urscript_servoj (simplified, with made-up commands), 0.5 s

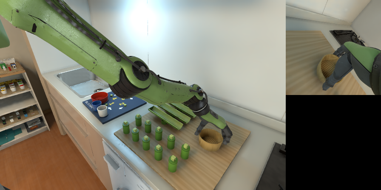R joints 18 39 38 -51 76, 403 -642 57, 0 -2 -100, 5 -100 2, 96, tips 15 -13 123, 21 100 126, 4 97 125, -12 95 122. Torso joints 924. Base. Camera -153 -549 532, 82 32 -48, 35 -94 -3
servoj([0.3197, 0.6807, 0.6650, -0.8892, 1.3295])
rq_move(0)
set_thumb([0.015, -0.013, 0.123])
set_index([0.021, 0.100, 0.126])
set_middle([0.004, 0.097, 0.125])
set_ring([-0.012, 0.095, 0.122])
set_torso([0.924])
set_base([0.000, 0.000, 0.0000])

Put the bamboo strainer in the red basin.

servoj([0.3189, 0.6802, 0.6673, -0.8916, 1.3299])
rq_move(51)
set_thumb([0.014, 0.001, 0.126])
set_index([0.021, 0.093, 0.127])
set_middle([0.005, 0.088, 0.125])
set_ring([-0.012, 0.093, 0.122])
set_base([0.000, 0.000, 0.0001])
